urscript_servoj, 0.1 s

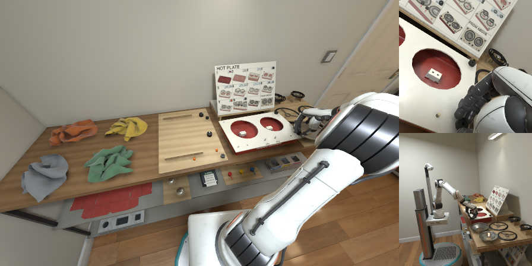R joints 58 24 85 20 65 -93, 506 -467 91, 0 1 -100, 100 0 0, 12, tips 15 49 176, 34 80 178, 10 84 178, -14 58 83, -31 58 75. Torso joints 432. Base. Head -5 45. Camera 22 148 622, 70 -6 -71, -9 -100 0
servoj([1.0041, 0.4225, 1.4819, 0.3563, 1.1426, -1.6214])
rq_move(232)
set_thumb([0.015, 0.049, 0.176])
set_index([0.034, 0.080, 0.178])
set_middle([0.010, 0.084, 0.178])
set_ring([-0.014, 0.058, 0.083])
set_little([-0.031, 0.058, 0.075])
set_torso([0.432])
set_base([0.000, 0.000, 0.0000])
set_head([-0.0873, 0.7869])

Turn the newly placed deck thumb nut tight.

servoj([0.9752, 0.3483, 1.5865, 0.3634, 0.9367, -1.3397])
rq_move(255)
set_thumb([0.027, 0.087, 0.160])
set_index([0.030, 0.062, 0.170])
set_middle([0.008, 0.064, 0.168])
set_ring([-0.014, 0.059, 0.080])
set_little([-0.030, 0.059, 0.073])
set_base([0.000, 0.000, -0.0005])
set_head([-0.0874, 0.7839])
